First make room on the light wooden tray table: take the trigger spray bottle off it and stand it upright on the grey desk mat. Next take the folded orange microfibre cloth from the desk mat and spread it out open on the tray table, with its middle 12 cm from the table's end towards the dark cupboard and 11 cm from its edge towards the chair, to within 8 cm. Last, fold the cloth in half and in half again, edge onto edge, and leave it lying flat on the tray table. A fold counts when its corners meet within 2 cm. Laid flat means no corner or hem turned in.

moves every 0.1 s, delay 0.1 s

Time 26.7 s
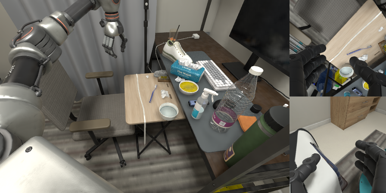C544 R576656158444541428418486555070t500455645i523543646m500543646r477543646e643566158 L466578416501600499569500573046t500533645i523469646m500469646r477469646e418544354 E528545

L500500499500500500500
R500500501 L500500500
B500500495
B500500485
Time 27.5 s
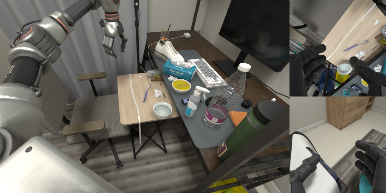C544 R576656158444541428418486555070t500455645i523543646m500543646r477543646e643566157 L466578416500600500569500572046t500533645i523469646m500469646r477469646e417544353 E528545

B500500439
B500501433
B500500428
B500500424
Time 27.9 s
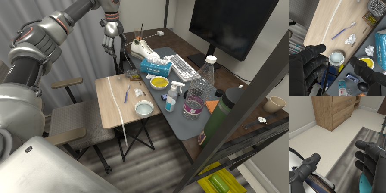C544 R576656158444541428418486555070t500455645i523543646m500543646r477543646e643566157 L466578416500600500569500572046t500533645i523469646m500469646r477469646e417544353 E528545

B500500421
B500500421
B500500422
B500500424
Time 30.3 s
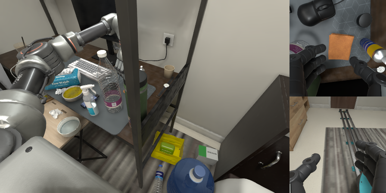C544 R575656158444541428418486555070t500455645i523543646m500543646r477543646e643566158 L480604401498600499573503569046t500533645i523469646m500469646r477469646e416557353 E528545

L505541482
L501533488
L500525493
L500519497
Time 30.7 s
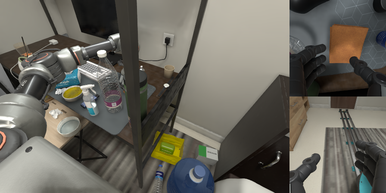C544 R576656158444541428418486555070t500455645i523543646m500543646r477543646e643566157 L484621393497600498573503568046t500533645i523469646m500469646r477469646e414564351 E528545

L500516499
L500509501
hold
hold
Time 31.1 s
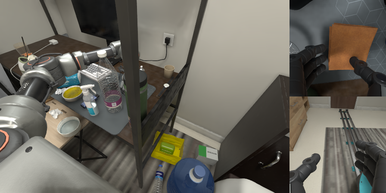C544 R576656158444541428418486555070t500455645i523543646m500543646r477543646e643566157 L484628393497600498573503568046t500533645i523469646m500469646r477469646e414567351 E528545

hold
L500501500
L500502500
L500503500
L500503500
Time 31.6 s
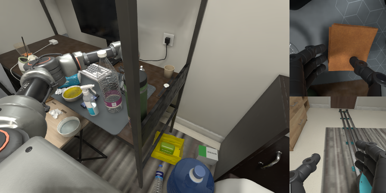C544 R576656158444541428418486555070t500455645i523543646m500543646r477543646e643566157 L484628393498600498573503568046t500533645i523469646m500469646r477469646e414567351 E528545

L500503500
L500503500
L500504500
L500504500
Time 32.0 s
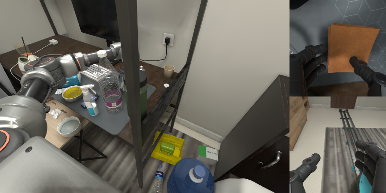C544 R576656158444541428418486555070t500455645i523543646m500543646r477543646e643566157 L484630393498600498573503568046t500533645i523469646m500469646r477469646e414568351 E528545

hold
L500501500
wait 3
L500502500
L500503500
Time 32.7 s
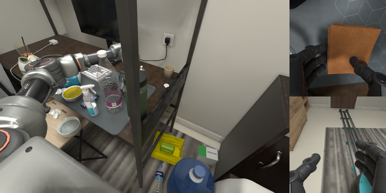C544 R576656158444541428418486555070t500455645i523543646m500543646r477543646e643566158 L484631393498600498573503568046t500533645i523469646m500469646r477469646e414568351 E528545

L500503500t500500499
L500504500
L500505500
L500500500500500500500t500501500
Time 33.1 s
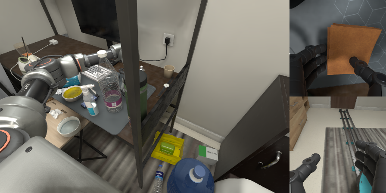C544 R576656158444541428418486555070t500455645i523543646m500543646r477543646e643566158 L484631393498600498573503568046t500533644i523469646m500469646r477469646e414568351 E528545

hold
Lt500501501
Lt500501501
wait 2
L501501501498501501500t500499500i500501500m500501500r500501500
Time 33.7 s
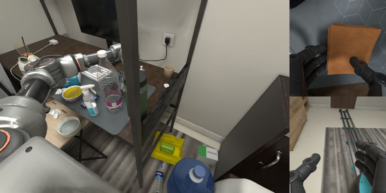C544 R576656158444541428418486555070t500455645i523543646m500543646r477543646e643566158 L484631393498600498573502568046t500533645i523469646m500469646r477469646e414568350 E528545

L502500502498501502500t500498500
L503500502t500495499i500503500m500503500r500503500
L503501502t500496500i500504500m500504500r500504500
L502501502499500500500t500496500i500505500m500504500r500505500
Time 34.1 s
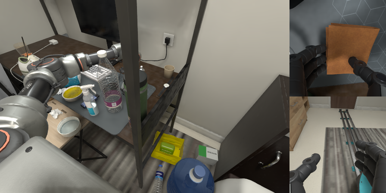C544 R575656158444541428418486555070t500455645i523543646m500543646r477543646e643566157 L484631393497600497574505567042t500530644i523470646m500470646r477470646e416568351 E528545

L502501502t500497501i500505500m500504500r500505500
L502501502t500497501i500505500m500504500r500505500
L502501502500500501500t500497500i500505500m500504500r500505500
L502501502t500496500i500505500m500504500r500505500
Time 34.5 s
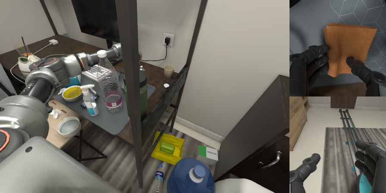C544 R576656158444541428418486555070t500455645i523543646m500543646r477543646e643566158 L485631394497600496574505568033t500526645i523476646m500475646r477476646e417568352 E528545

L502501502499500501500t500496500i500505500m500504500r500505500
L502500502i500505500m500504500r500505500
L502500502499500501500t500497500i500505500m500504500r500505500
L502500501499500501500t500497500i500504500m500504500r500504500
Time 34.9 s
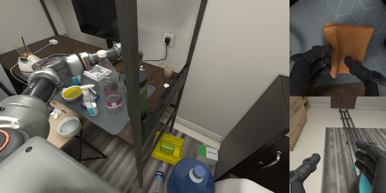C544 R575656158444541428418486555070t500455645i523543646m500543646r477543646e643566157 L486631395495600495573507567024t500521644i523481646m500480646r477481646e419568352 E528545

L503500502499500501500t500497501i500505500m500504500r500505500
L503500502499500501500t500497501i500504500m500504500
L502500502499500501500t500497501i500505500m500504500r500505500
L501500501499500501500t500496500i500504500m500504500r500504500
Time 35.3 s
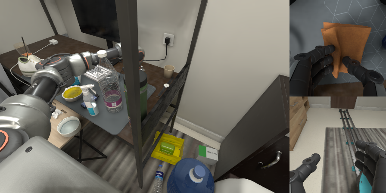C544 R576656158444541428418486555070t500455645i523543646m500543646r477543646e643566157 L487631396494600494573509567016t500518645i523486647m500484646r477486647e422568353 E528545

L501500501t500495500m500504500
Lt500499500i500501500m500499500r500501500
Lt500496498i500503499m500501499r500503499
Lt500492497i500505498m500504499r500505498
Lt500490496i500506498m500506499r500506498
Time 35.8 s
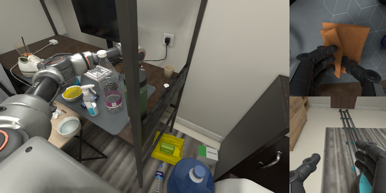C544 R576656158444541428418486555070t500455645i523543646m500543646r477543646e643566158 L487630396493600493573510567010t500514645i523489647m500486646r477489647e423568353 E528545

hold
Li500503499m500504499r500503499
Lt500494498m500505498r500503499
Li500502500
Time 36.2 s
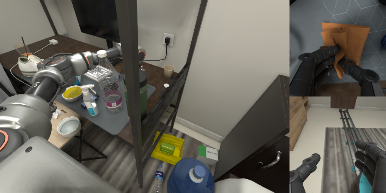C544 R576656158444541428418486555070t500455645i523543646m500543646r477543646e643566157 L487631396493600493573510567003t500509643i523494645m500488646r477494645e423568353 E528545

hold
Li500502500
hold
Lm500506498
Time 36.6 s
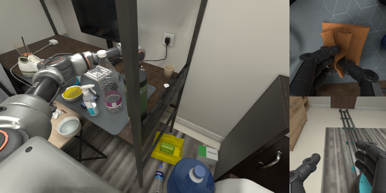C544 R576656158444541428418486555070t500455645i523543646m500543646r477543646e643566157 L487631396493600493573510567003t500508643i523495645m500488646r477495644e423568353 E528545

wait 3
L499490501501499500500
L498478502501498499500
L497467503502496499500
L496460504502495498500r500501500
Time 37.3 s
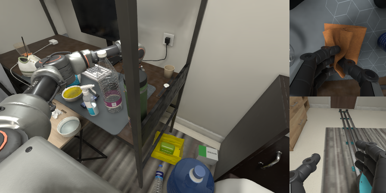C544 R576656158444541428418486555070t500455645i523543646m500543646r477543646e643566157 L487626396494600494573509568003t500508643i523496645m500488646r477495644e422566353 E528545

L496456505502495498500
L496457505502496498500
L494458506502496498500t500494498r500501500
L491460508502496499500i500501500
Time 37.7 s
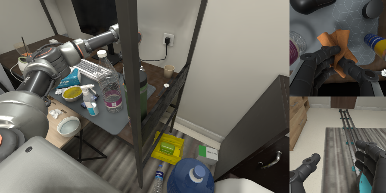C544 R576656158444541428418486555070t500455645i523543646m500543646r477543646e643566157 L485608398497600497568504573003t500508643i523496645m500488646r477496644e419559354 E528545

L488463511502498499500m500507498
L485466514r500501500
L480469518t500494497i500502499
L476472521500501500500m500508498
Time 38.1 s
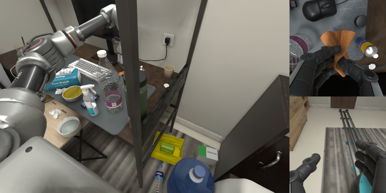C544 R576656158444541428418486555070t500455645i523543646m500543646r477543646e643566158 L480591403499600500565501576002t500508643i523496645m500487647r477496645e417552354 E528545

L475475522501502500500r500501500
L475477521501503500500i500501500
L479482517
L485487512500502501500t500493497
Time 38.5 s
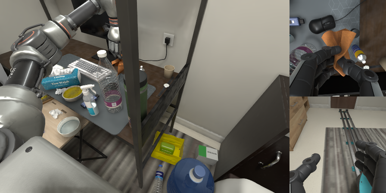C544 R576656158444541428418486555070t500455645i523543646m500543646r477543646e643566157 L470580412500600500567500574002t500508643i523498644m500488647r477497645e417546353 E528545

L493493507
hold
Lr500501499
hold
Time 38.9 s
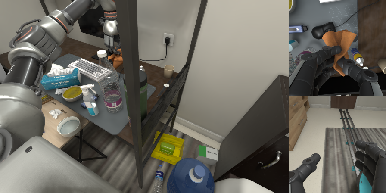C544 R575656158444541428418486555070t500455645i523543646m500543646r477543646e643566157 L466576416499600500569501573002t500508643i523498645m500488647r477497645e417544353 E528545

Lr500501500
hold
hold
Li500501500
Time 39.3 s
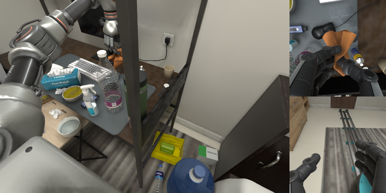C544 R576656158444541428418486555070t500455645i523543646m500543646r477543646e643566157 L466576416499600500569501573002t500507643i523498645m500488647r477498645e417544353 E528545

hold
hold
Lm500509497
hold
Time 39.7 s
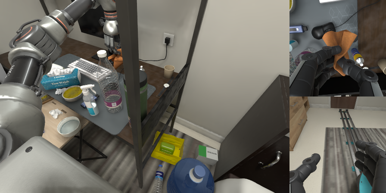C544 R576656158444541428418486555070t500455645i523543646m500543646r477543646e643566157 L466576416499600500569501573002t500508643i523498645m500488647r477498645e417544353 E528545

hold
hold
hold
hold
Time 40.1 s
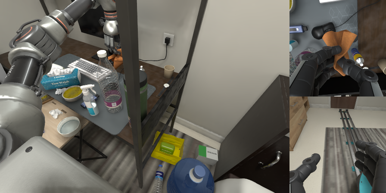C544 R576656158444541428418486555070t500455645i523543646m500543646r477543646e643566157 L466576416499600500569501573002t500508643i523498645m500488647r477498645e417544353 E528545

hold
hold
hold
B500500502
B500500510
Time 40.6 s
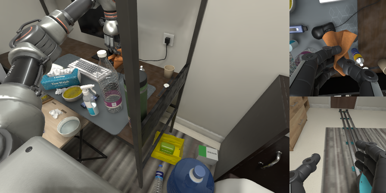C544 R576656158444541428418486555070t500455645i523543646m500543646r477543646e643566157 L466576416499600500569501573002t500508643i523498645m500488647r477498645e417544353 E528545

B500500523
B500500536
B499500548
B499500558
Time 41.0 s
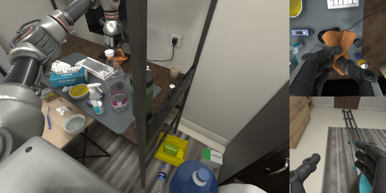C544 R575656158444541428418486555070t500455645i523543646m500543646r477543646e642566158 L466576416499600500569501573002t500508643i523498645m500488647r477498645e417544353 E528545

B499500566
B500500572
B500500574
B500500574
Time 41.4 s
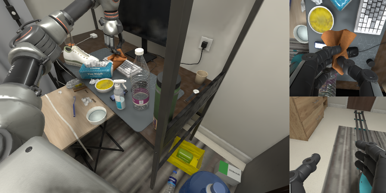C544 R575656158444541428418486555070t500455645i523543646m500543646r477543646e643566158 L466576416499600500569501573002t500508643i523498645m500488647r477498645e417544353 E528545

B499500572
B499500567
B500501558
B500501549
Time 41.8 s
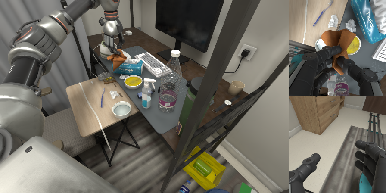C544 R576656158444541428418486555070t500455645i523543646m500543646r477543646e643566157 L466576416499600500569501573002t500507643i523498645m500488647r477498645e417544353 E528545

B499500538
B500500525
B500500511
hold
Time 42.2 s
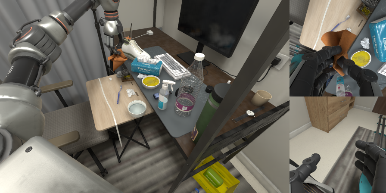C544 R576656158444541428418486555070t500455645i523543646m500543646r477543646e643566158 L466576416499600500569500573002t500507643i523498645m500488647r477498645e418544354 E528545

hold
hold
hold
hold
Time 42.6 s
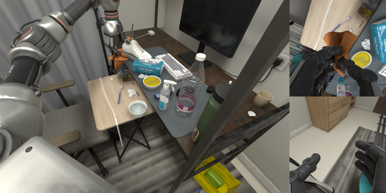C544 R575656158444541428418486555070t500455645i523543646m500543646r477543646e643566157 L466576416499600500569501573002t500507643i523498645m500488647r477498645e417544353 E528545

hold
hold
hold
hold
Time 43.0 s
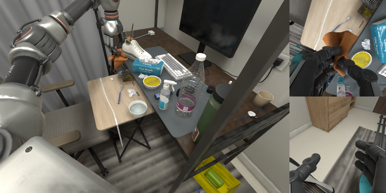C544 R575656158444541428418486555070t500455645i523543646m500543646r477543646e643566157 L466576416499600500569501573002t500507643i523498645m500488647r477498645e417544353 E528545

hold
hold
hold
hold
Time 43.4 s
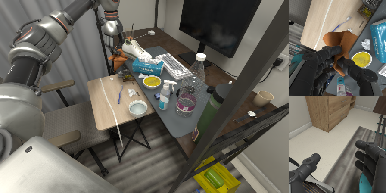C544 R576656158444541428418486555070t500455645i523543646m500543646r477543646e643566157 L466576416499600500569501573002t500507643i523498645m500488647r477498645e417544353 E528545

hold
hold
hold
hold
